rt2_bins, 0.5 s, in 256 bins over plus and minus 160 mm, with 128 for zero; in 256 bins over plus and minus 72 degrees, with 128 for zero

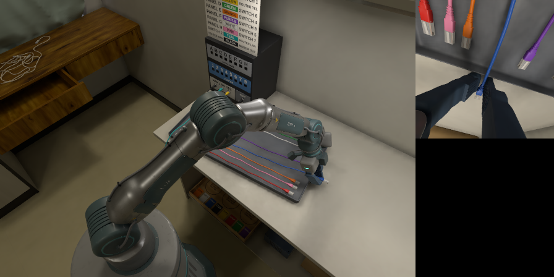R 666 -298 781, 8 -36 -93, 98 21 0, 10. Base. Camera 61 -424 1681, 40 50 -77, 70 -71 -9

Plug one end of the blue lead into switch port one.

0 126 140 195 126 126 129 255 128 128 128
